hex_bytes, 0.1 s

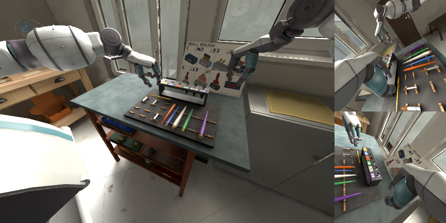R 294 202 461, -1 100 0, -34 0 94, 13, tips 22 34 153, 23 81 155, 8 55 93. L -71 263 548, 29 95 5, -95 29 8, 12, tips 21 -35 153, 23 -81 155, 9 -54 92. Camera 388, 0 64 77, 100 0 0

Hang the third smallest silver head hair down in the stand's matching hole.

800800800800800800E4280080080080080080080080080084289282B7C77078EDE59800800800800800800800800800
